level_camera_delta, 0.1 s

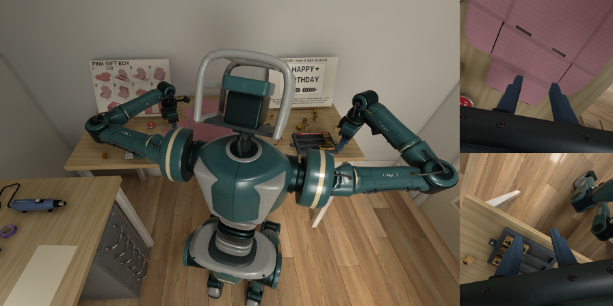R 457 653 667, 0 100 1, -69 0 -72, 42. L -275 725 861, 0 100 -1, 32 0 -95, 42. Base. Camera 801, -1 72 69, 100 1 0

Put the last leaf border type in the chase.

R500500500 L451501536500499500500
